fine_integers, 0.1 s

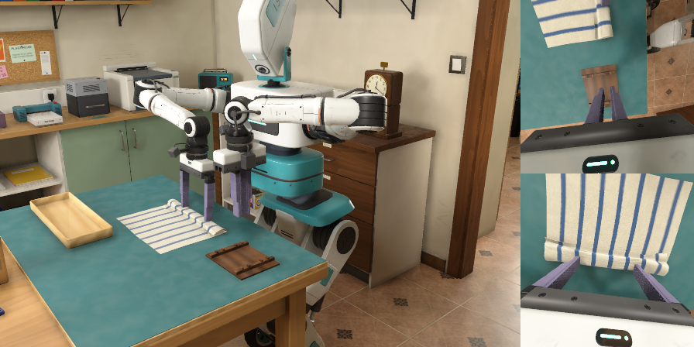R 367 -29 820, 7 -1 -100, -6 -100 0, 128. L 410 251 916, 0 0 -100, -100 5 0, 14. Base. Camera 1140 1180 1414, -62 -72 -32, -76 65 -1
36711,-2875,81989,31343,-912,1124,12762,41006,25092,91641,-21589,22810,61,1415,0,0,0

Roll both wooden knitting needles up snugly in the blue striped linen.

38827,-3004,81783,31334,-1104,1118,12800,41044,25088,91603,-21592,22815,70,1415,9,-1,-5
